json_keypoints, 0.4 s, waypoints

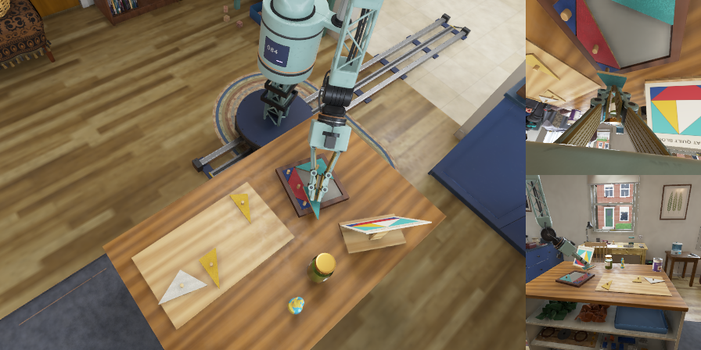R 711 488 104, 63 28 -72, -40 92 0, 9. Base. Camera 1285 527 1099, -46 -20 -86, -52 85 9
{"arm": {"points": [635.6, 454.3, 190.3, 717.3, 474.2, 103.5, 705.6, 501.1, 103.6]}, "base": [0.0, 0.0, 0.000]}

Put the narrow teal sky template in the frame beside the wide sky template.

{"arm": {"points": [593.8, 510.6, 190.2, 676.3, 492.1, 104.0, 677.9, 519.3, 104.0]}, "base": [-0.1, 0.1, 0.000]}
